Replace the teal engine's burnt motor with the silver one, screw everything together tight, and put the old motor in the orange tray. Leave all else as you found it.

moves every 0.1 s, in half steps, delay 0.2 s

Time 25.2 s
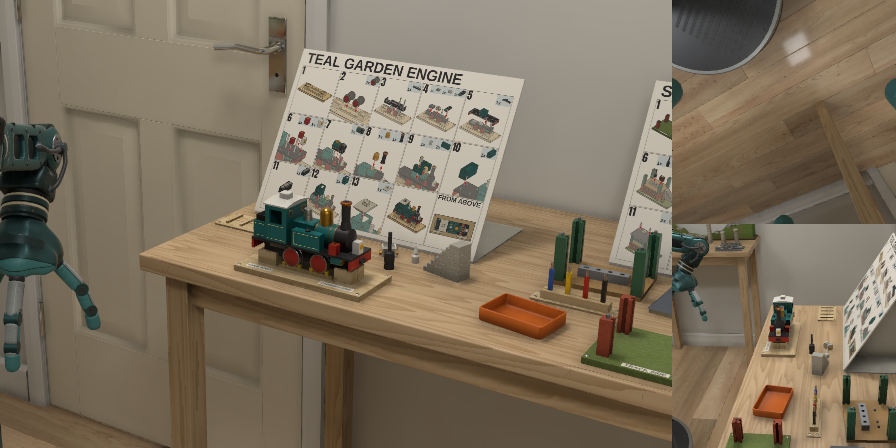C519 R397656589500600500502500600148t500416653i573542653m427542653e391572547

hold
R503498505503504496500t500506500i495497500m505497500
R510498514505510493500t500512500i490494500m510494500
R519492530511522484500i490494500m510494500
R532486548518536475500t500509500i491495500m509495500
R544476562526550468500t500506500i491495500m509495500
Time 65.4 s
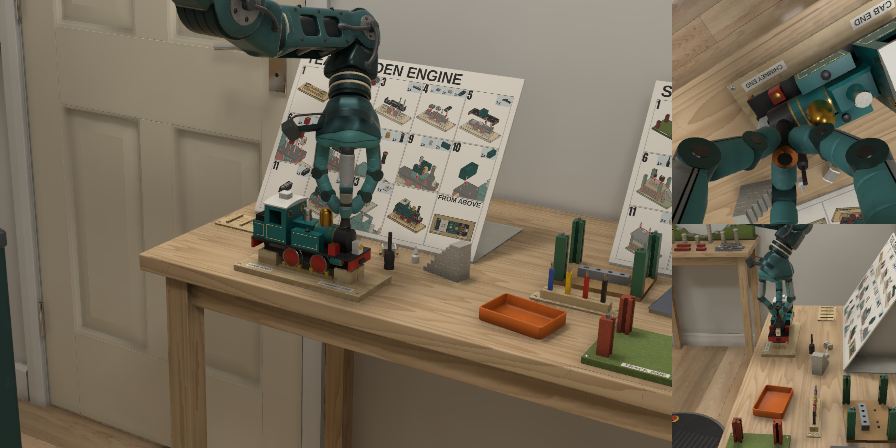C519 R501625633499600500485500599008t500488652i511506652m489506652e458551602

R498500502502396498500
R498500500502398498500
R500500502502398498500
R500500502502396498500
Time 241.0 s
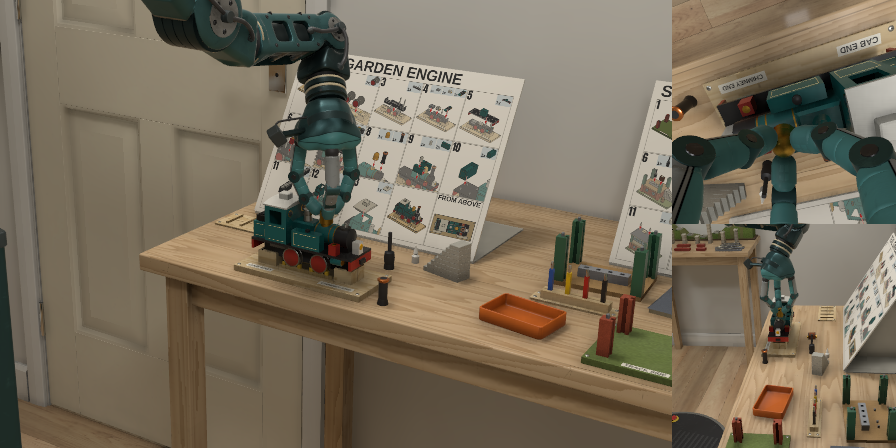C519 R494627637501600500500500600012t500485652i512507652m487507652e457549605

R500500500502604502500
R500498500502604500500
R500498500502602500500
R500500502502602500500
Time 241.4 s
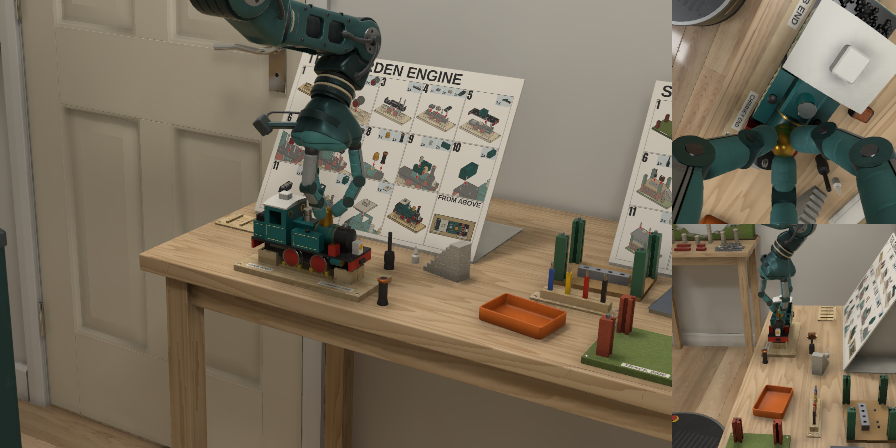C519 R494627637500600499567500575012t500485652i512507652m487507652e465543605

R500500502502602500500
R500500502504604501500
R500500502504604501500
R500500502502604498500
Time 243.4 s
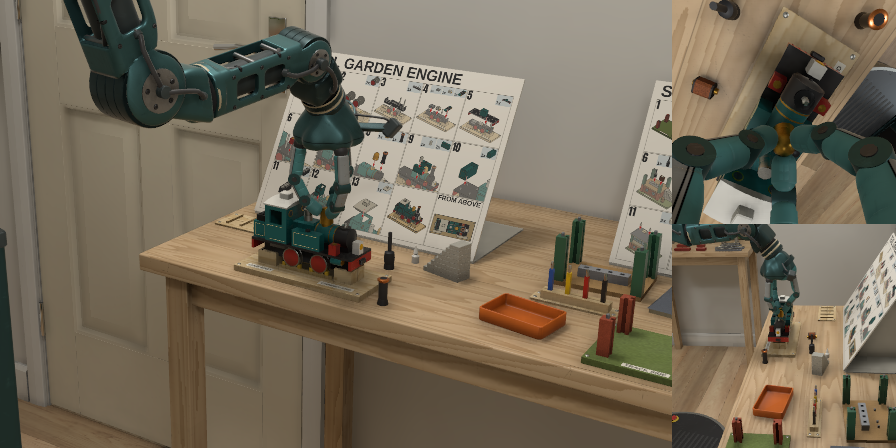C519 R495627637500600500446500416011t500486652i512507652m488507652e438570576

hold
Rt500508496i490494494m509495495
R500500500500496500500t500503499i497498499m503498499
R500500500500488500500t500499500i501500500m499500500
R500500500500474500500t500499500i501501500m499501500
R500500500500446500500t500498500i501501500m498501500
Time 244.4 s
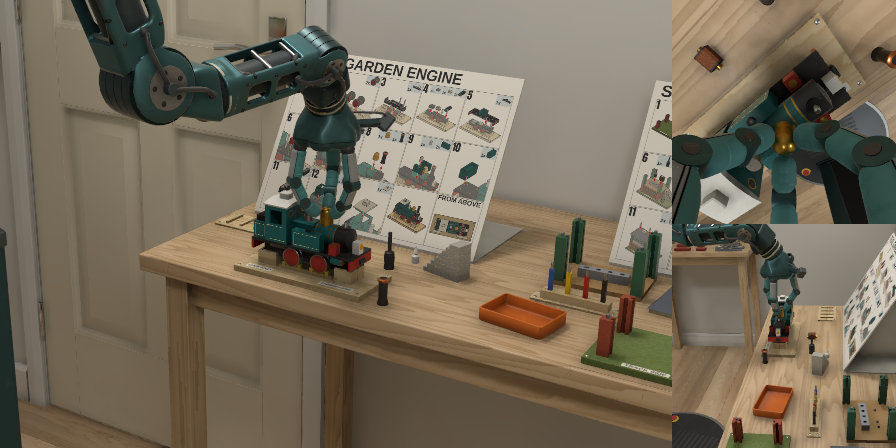C519 R494627637500600500498500400018t500482653i515509653m485509652e443568577

R502498500500398502500
R500500500500396500500i501500500
R500500500500396500500m499500500
R500500500500398502500t500499500
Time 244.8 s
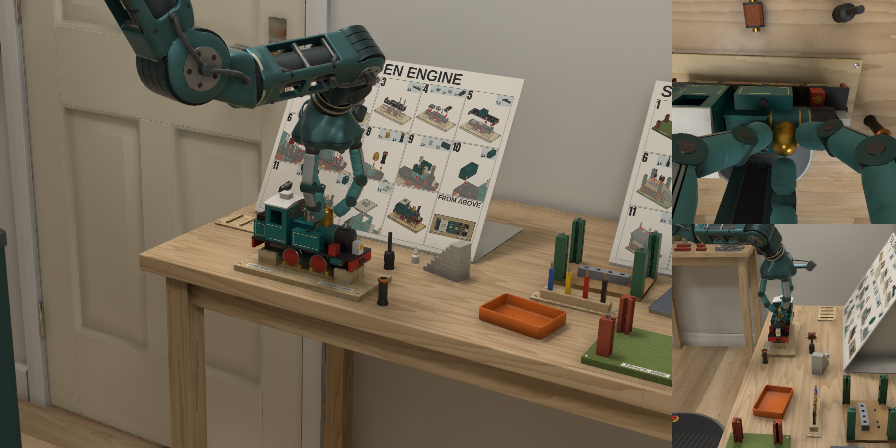C519 R494627637501600500565499424021t500481653i516509653m484509652e454562583

R500500500500398502500
R500500500500398500500
R500498502500398500500
R500498502500398500500
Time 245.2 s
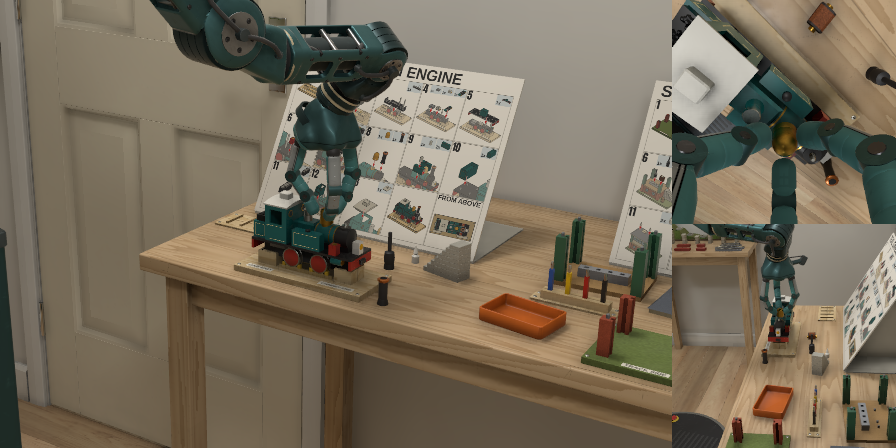C519 R494627637500600500599500487022t500480653i517510653m483510652e463553593

R500498502498396500500
R500500500498396500500
R500498502500398500500
R498498502500398500500
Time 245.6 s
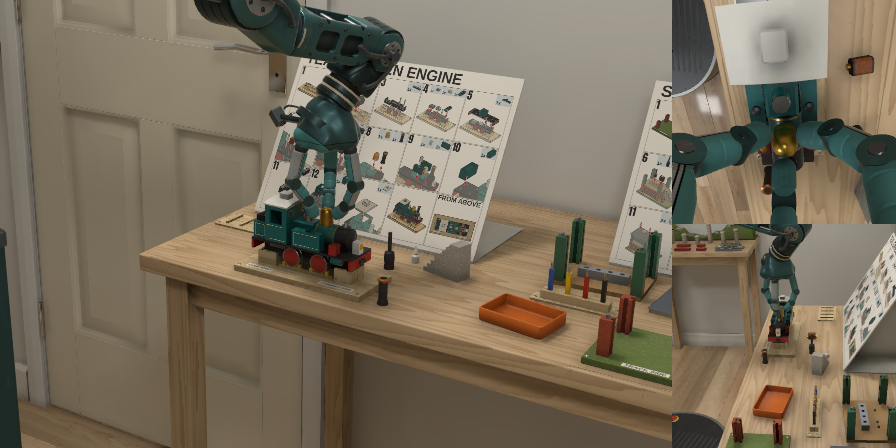C519 R495627637500600500583500556022t500480653i517510653m483510652e466543604

R498500500500398500500
R498500500498396500500
R500500500498398498500
R498500500500398498500
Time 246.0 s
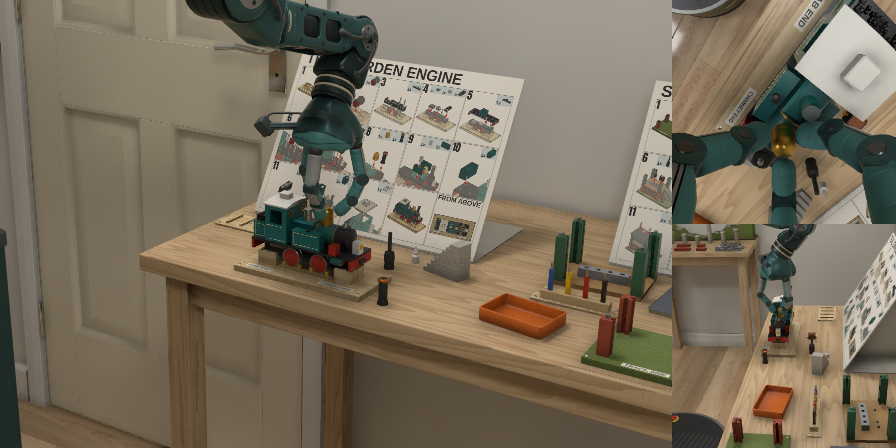C519 R495627637500600500524500597022t500480653i517510653m483510652e460546606

R498500500500398500500
R498500500500396500500
R500500500500396500500
R498502498500398498500
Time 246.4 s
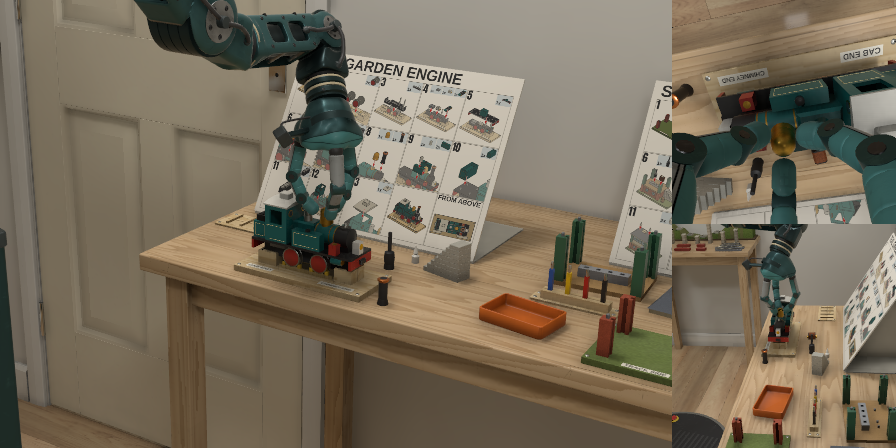C519 R495626637499600500454499589022t500480653i517510653m483510652e450556600

R500500500500398498500
R498502498500398500500
R500500500500398500500
R500502498500398500500
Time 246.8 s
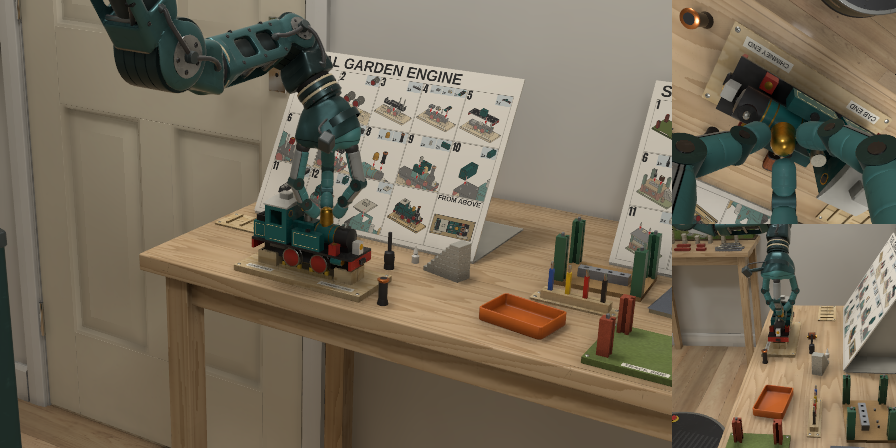C519 R494626637499600500406500535022t500480653i517510653m483510652e441564589

R500500498502396500500
R498500498502396500500
R500500498502404498500
R502500500502438498500
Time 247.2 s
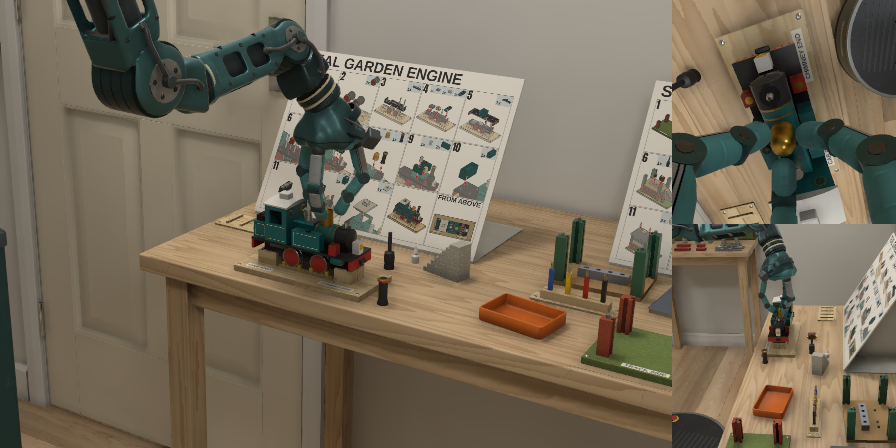C519 R494626637499600499407499463022t500480653i517510653m483510652e437569579

hold
R500500500500496500500
hold
Rt500503500i497498500m502499500
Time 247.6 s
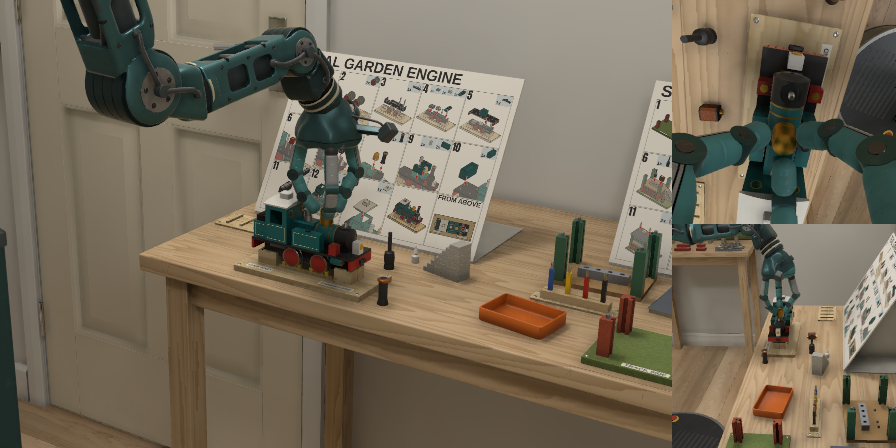C519 R495626637500600500420500439022t500480653i517510653m483510652e437570577

R500500500t500505500i495497500m504498500
Rt500505500
Rt500505500i495497500m504498500
Rt500500499i499499499m504498500
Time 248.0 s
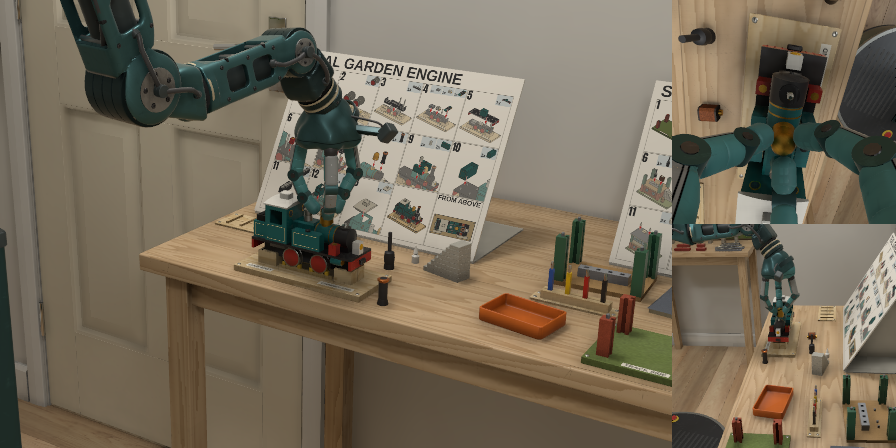C519 R495627637500600500420500440015t500484653i514508653m486508652e437570577

Rt500503498i495497497m503498498
Rt500507496i490494494m508495495
Rt500511495i486492492m511494493
R500500500500502500500t500508497i489494494m508495495
R500500500500516500500
R500500500500536500500
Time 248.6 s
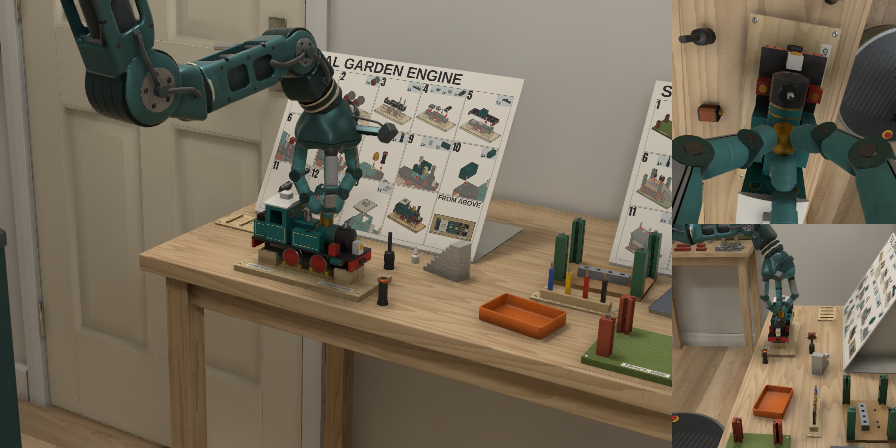C519 R495627637500600500420500440012t500485652i512507652m488507652e437570577

R500500500500564500500
R500500500500588500500
R500500500498600500500
R502500500498602500500t500509496i488493494m510494495
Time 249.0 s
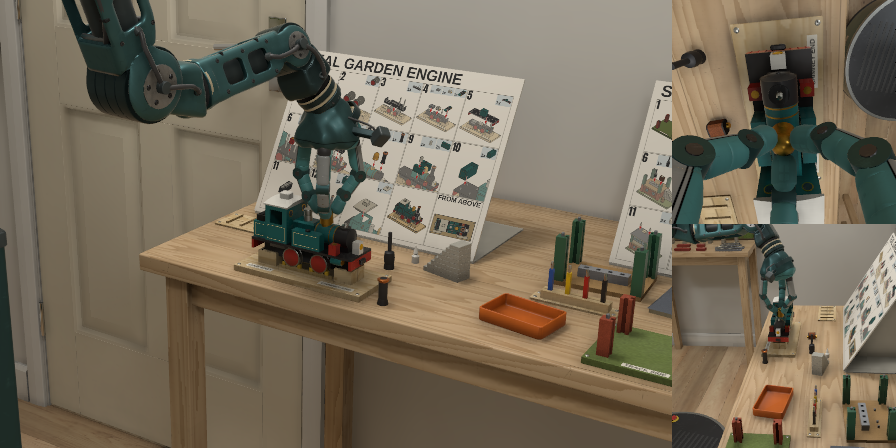C519 R494627637500600500403500477012t500485652i512507652m488507652e438569580

R502500500500602500500t500510495i487492492m512493493
R500500498500602500500i486492492
R500500498500602500500t500510495
R500500500500602500500
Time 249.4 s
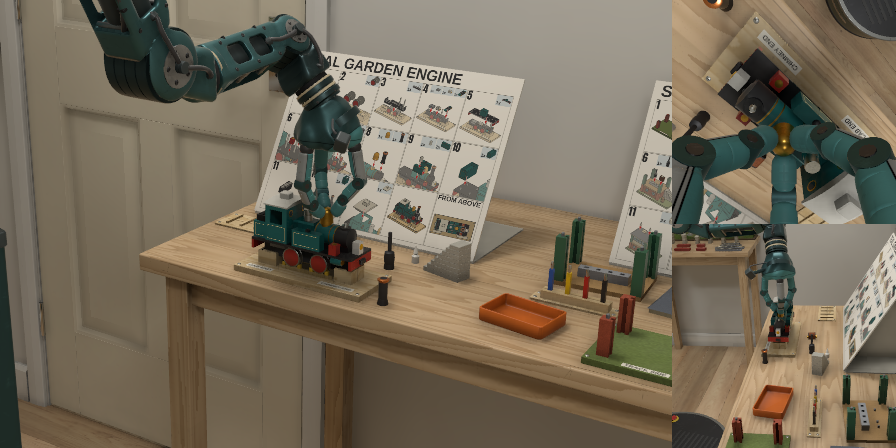C519 R495627637500600500412500547011t500486652i512507652m488507652e442564590

R500500500500602502500
R500500498500602502500
R500500498498602502500
R500500500498602500500
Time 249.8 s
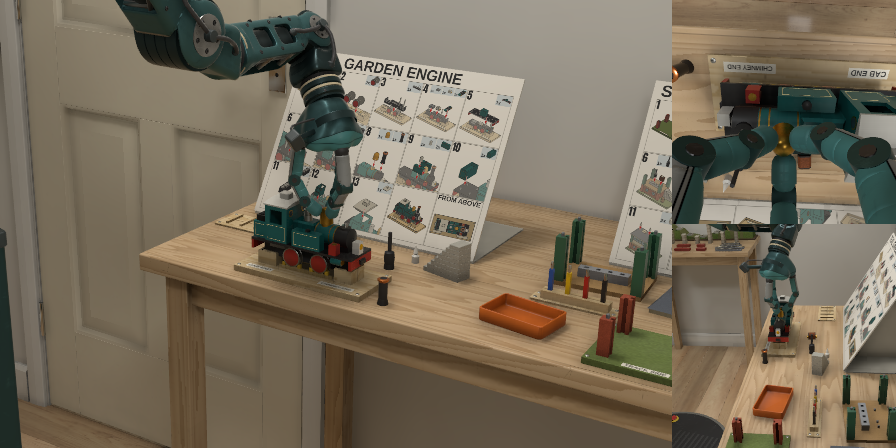C519 R494627637500600501465499594011t500486652i512507652m488507652e451555600

R500500500500602500500
R500500500502602500500
R498500498500602502500
R498500498500602502500
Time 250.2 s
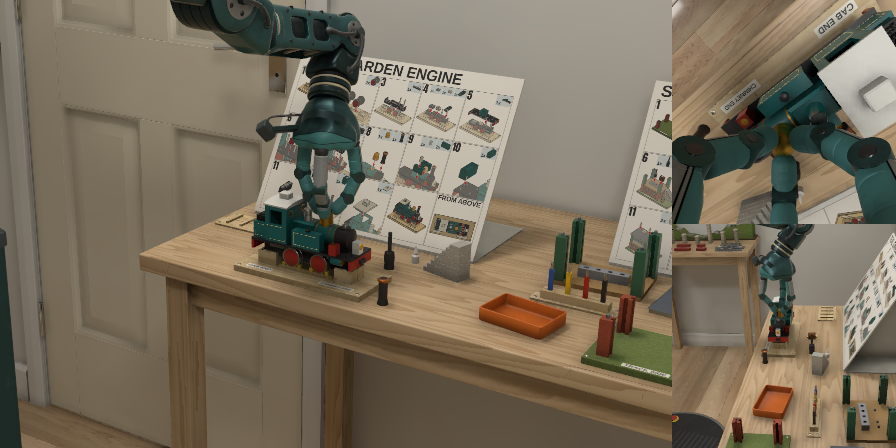C519 R494627637501600500536500593011t500486652i512507652m488507652e461545606

R498500500500602500500
R500500502500602500500
R498500500500602500500
R498500500502602500500
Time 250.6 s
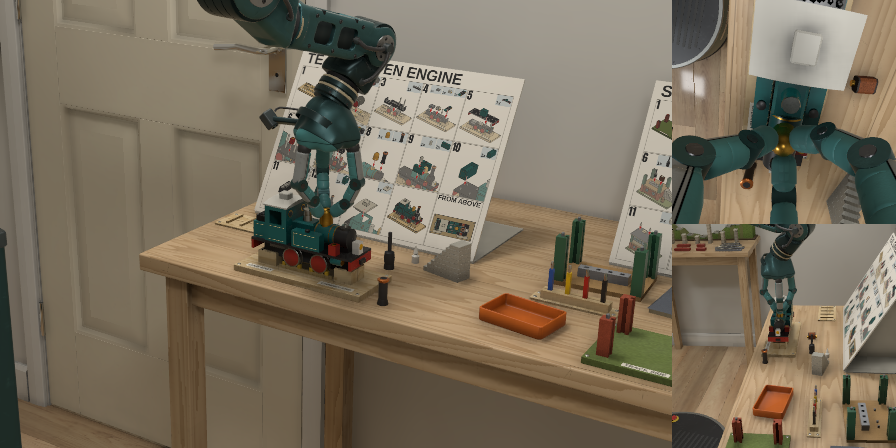C519 R494627637500600499589500546011t500486652i512507652m488507652e466544603

R498500500502602500500
R498500502502602500500
R498500502500602500500
R498500502500602500500
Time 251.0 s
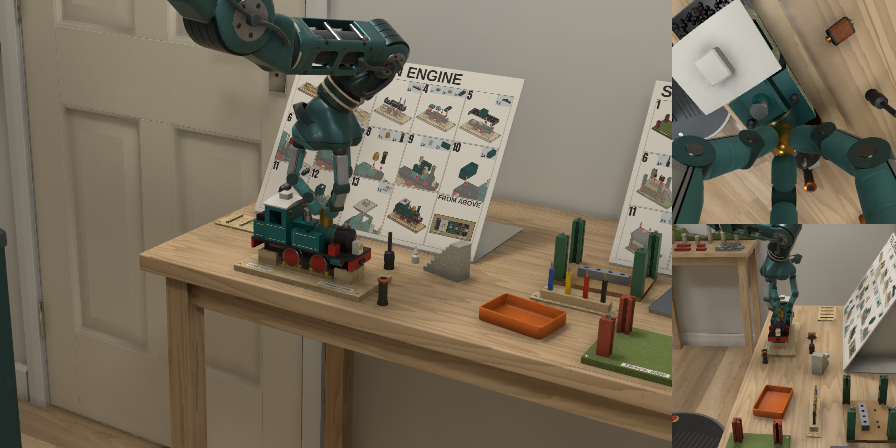C519 R494627637500600500597500476011t500486652i512507652m488507652e462554592

R500500500500602498500
R500500500500602498500
R498500500500602498500
R500500500500602498500
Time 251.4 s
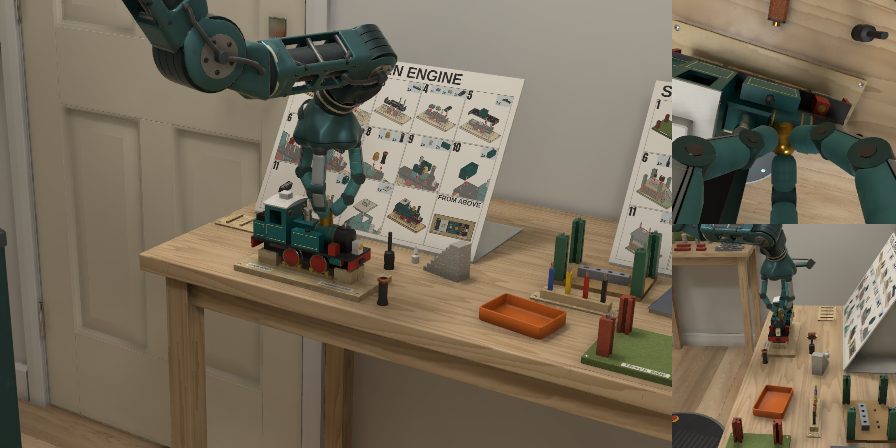C519 R494627637499600499557500418011t500486652i512507652m488507652e453563583

R500500500500602498500
R500500500501602496500
R500500500501602496500
R500500502501596496500
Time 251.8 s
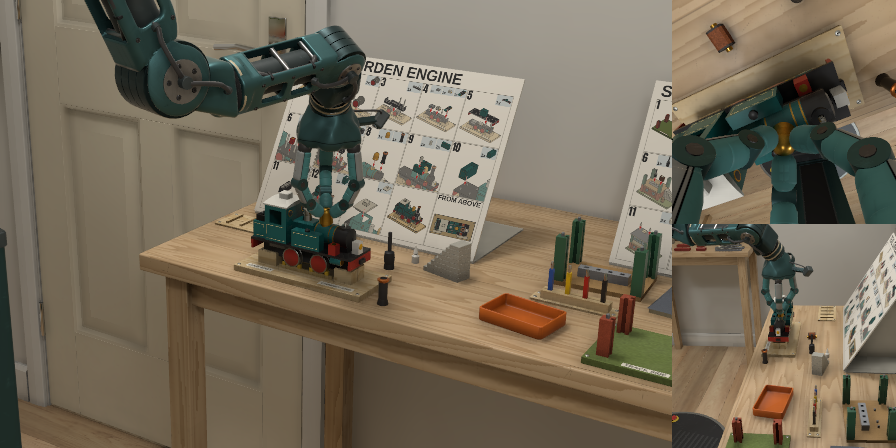C519 R494627637499600499488499401011t500486652i512507652m488507651e443568577

R502498502500562498500
hold
hold
hold
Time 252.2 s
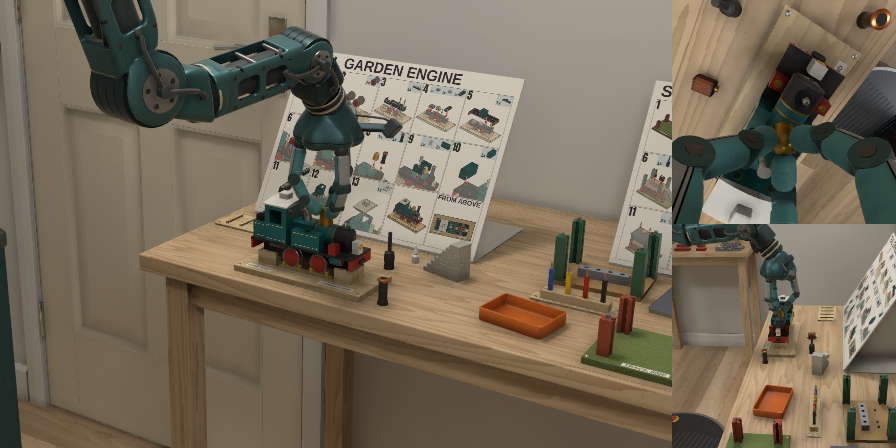C519 R494627637499600501446500416011t500486652i512507652m488507651e439569576

R500500500498500498500
Rt500506497i491495495m508496496
Rt500502499i497498499m503499499
R500500500500496500500t500499500i501500500m499500500
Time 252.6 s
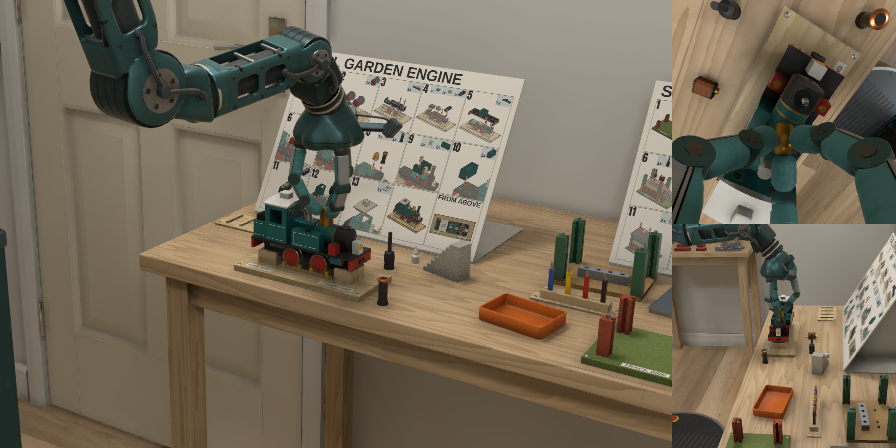C519 R494627637500600500446500416011t500486652i512507652m488507651e438569576

R500500500500488500500t500499500m499501500
R502500500500474500500t500498500i501501500m498501500
R500500500500446500500t500498500i502501500m498501500
R500500500500416500500t500497500m498501500
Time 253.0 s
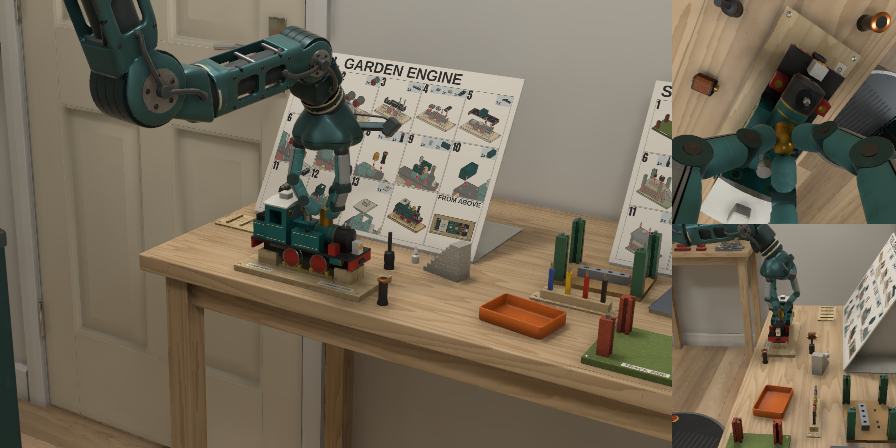C519 R495627637500600500453500412015t500484652i514508653m486508652e439569576

R500500498500400500500t500498500
R502500500500398500500i502501500
R502500500500398500500
R502500500500396500500t500499500m499501500
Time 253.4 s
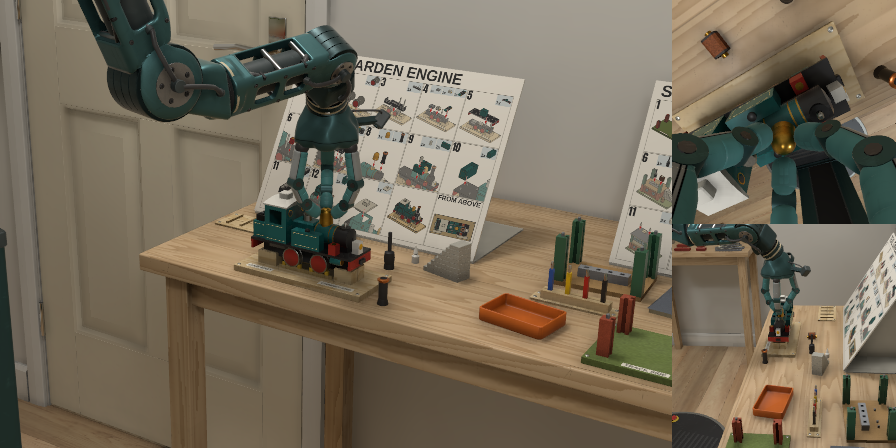C519 R494627637501600499516499401019t500481652i515509653m485509652e446567578

R500500500500396502500
R500500500500398502500
R502498500500398502500
R502498500498398500500
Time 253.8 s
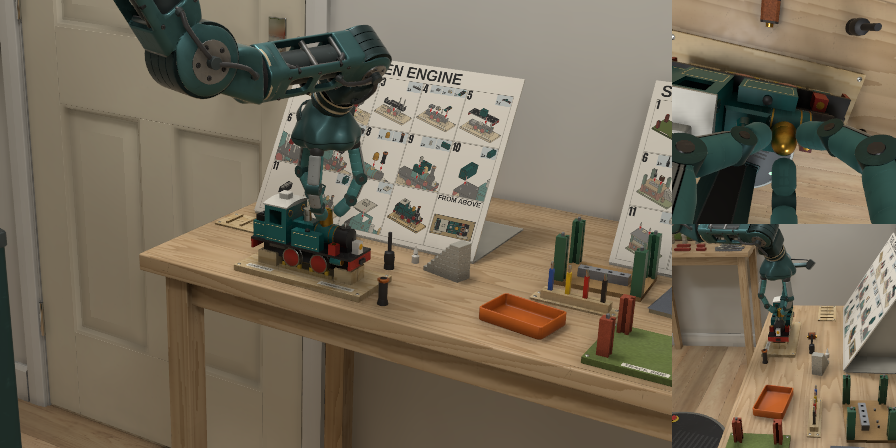C519 R494627637501600500578499437021t500481652i517510653m484509652e456560586

R500498502498398500500
R498500502498398500500
R500500502500398502500
R500498502500398502500
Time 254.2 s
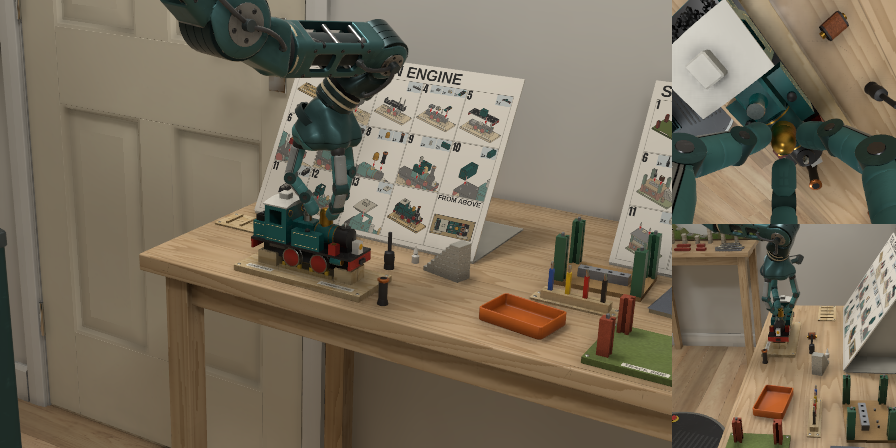C519 R495627637501600500600499504022t500481652i517510653m483510652e464550596

R500498502500396500500
R498500500498396500500
R498500500498398500500
R500498502498398500500
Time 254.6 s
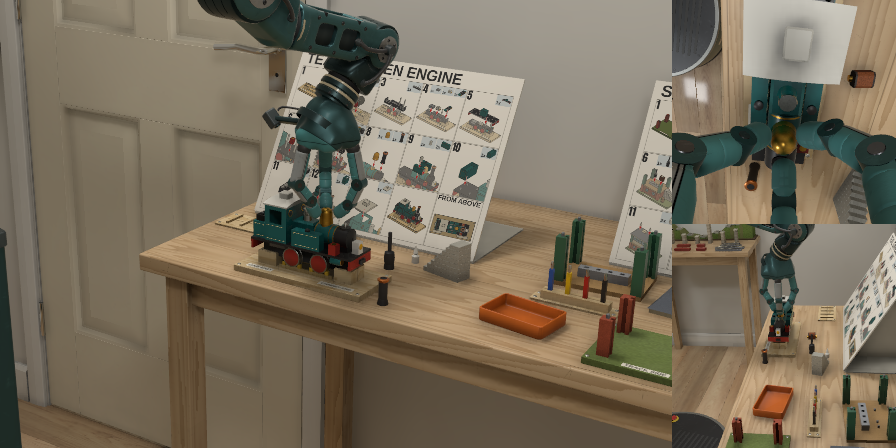C519 R495627637500600500571500570022t500481652i517510653m483510652e466542605

R498500500498398500500
R500500500500398500500
R498500498500398500500
R498500500500398500500
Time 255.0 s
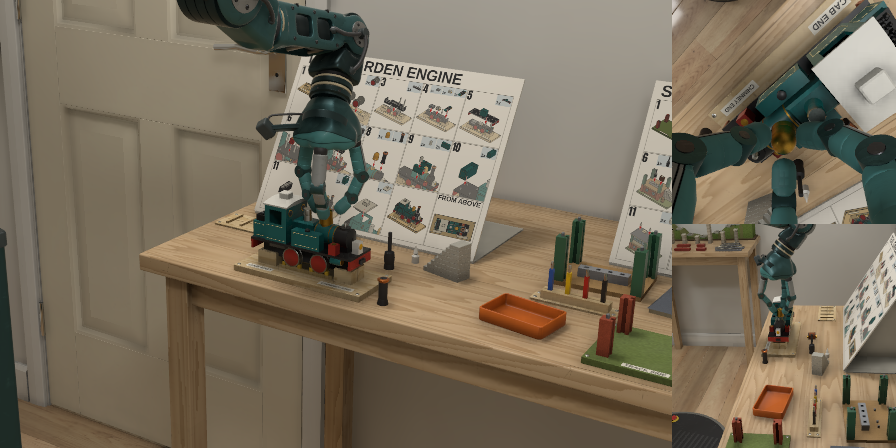C519 R495627637500600500507500600022t500481652i517510653m483510652e457548605

R498500500498398500500
R498502500498396500500
R498502500500396498500
R498500498500398500500
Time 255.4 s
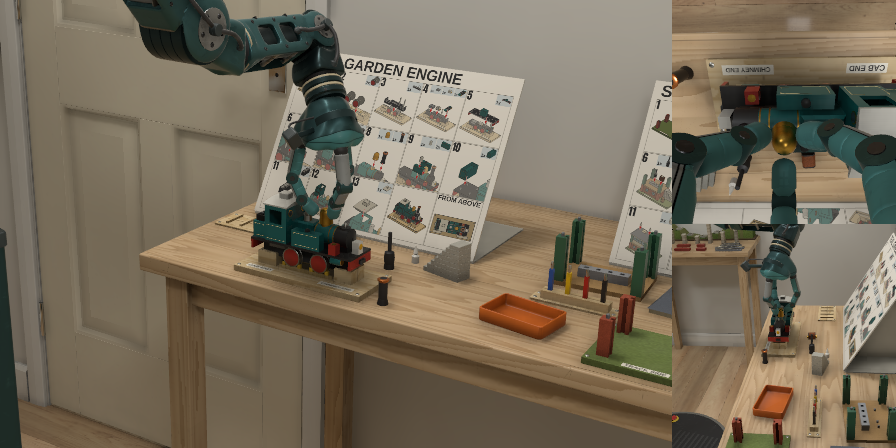C519 R495627637500600499439500579022t500481652i517510653m483510652e447558598

R500500498500398500500
R500500498500398500500
R500502498500398500500
R500500500502398500500
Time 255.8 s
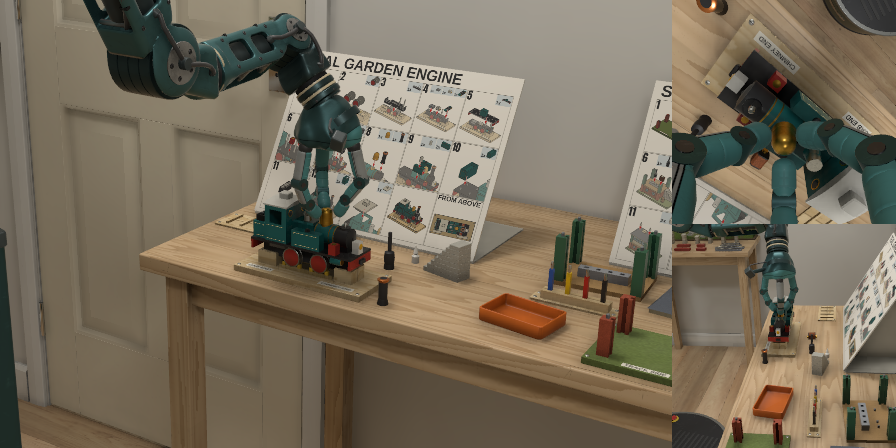C519 R494627637500600499402500518022t500481652i517510653m483510652e440566586

R500500500502398500500
R500500498500404500500
R500500498500438498500
hold
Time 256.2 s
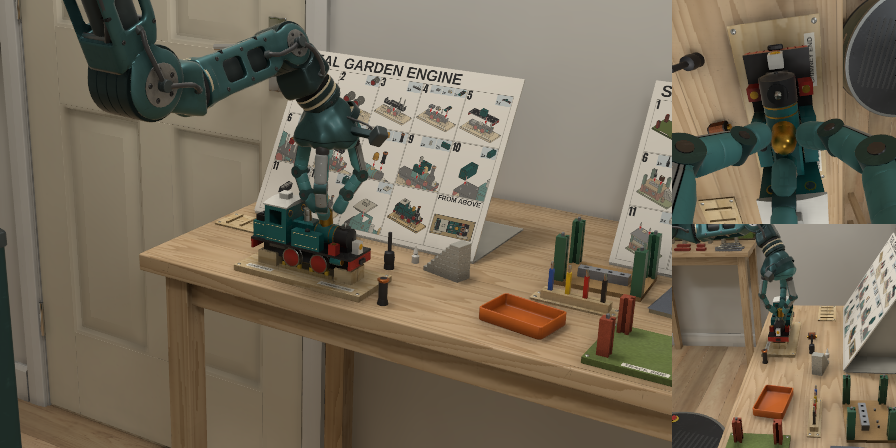C519 R494627637500600499414500449022t500481652i517510653m483510652e437569578

R500500500502496500500
hold
hold
Rt500502500i497498499m501499500
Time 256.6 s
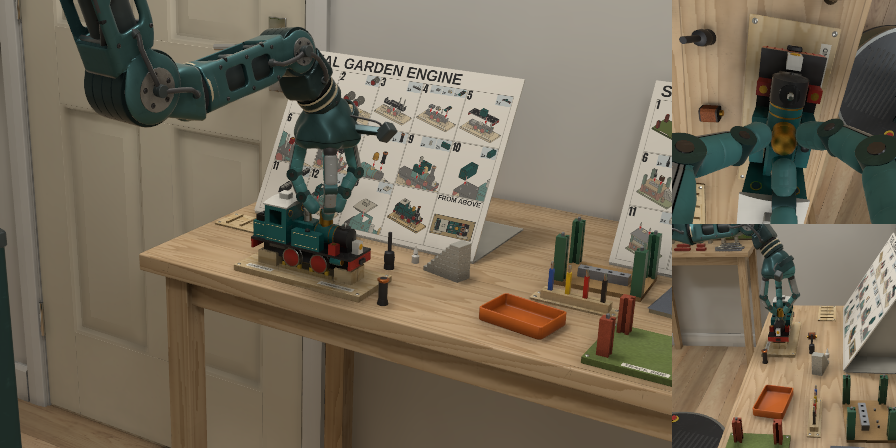C519 R494626637501600500420501440022t500481652i517510653m483510652e437570577

Rt500504500i495497499m503498500
hold
Rt500504500i496498500m503498500
Rt500504500i496498500m503498500
Rt500502500i501500500m504498500
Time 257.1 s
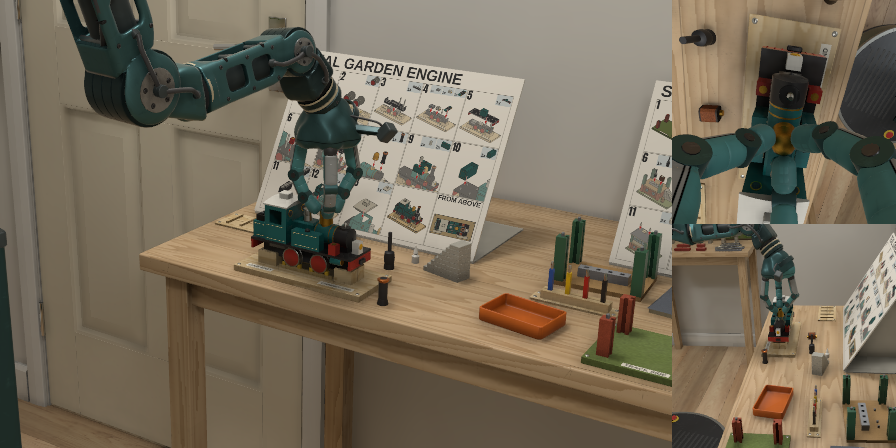C519 R494626637501600500420501440013t500485652i512507653m486508652e437570577

Rt500502499i496498498m503498499
Rt500508496i489493493m510494494
Rt500511494i484491491m514492491
Rm513493492
R500500500500502500500i486492492
R500500500500516500500
R500500500500536500500
R500500500500564500500
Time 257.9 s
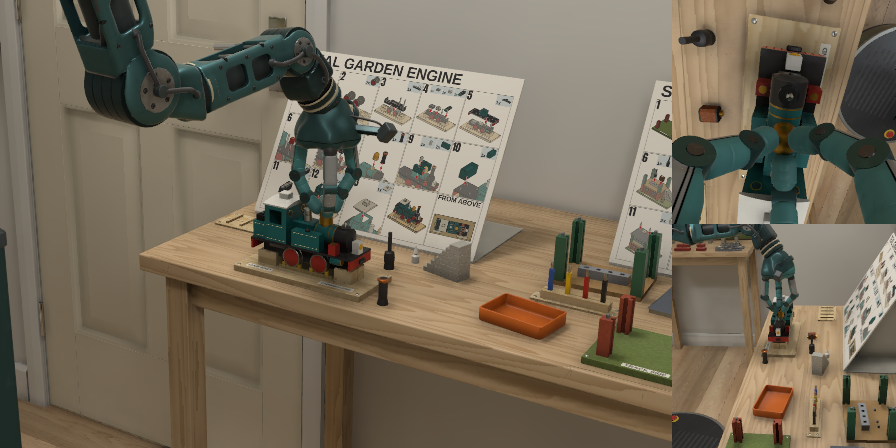C519 R494626637500600500417500444010t500487652i511506652m488507652e437570577

R500502500500588500500
R500502500498600500500t500511495m513492492
R502500500498602500500t500512494i484490490m515491491
R502500500500602500500t500514493i482489489m517490489
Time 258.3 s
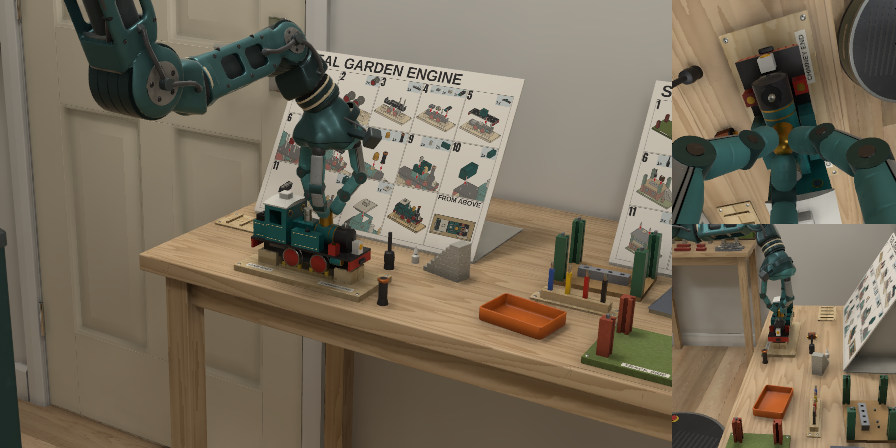C519 R494627637500600500400500496010t500487652i511506652m488507652e438568583

R502500500500602500500t500514492i481489488m518490488
R500500500500602500500
R500500500500602500500
R500500500500602500500
